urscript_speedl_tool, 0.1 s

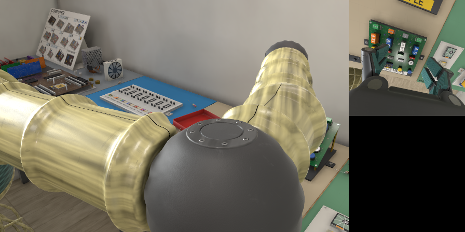R 229 429 623, 1 100 0, 73 -1 -69, 91. Base. Camera 556, 0 46 89, 100 0 0

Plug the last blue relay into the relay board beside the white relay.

speedl(in_tool([-0.033, -0.100, -0.105, 0.00, 0.00, 0.00]), a=5)
rq_move(49)
set_base([0.000, 0.000, 0.00])
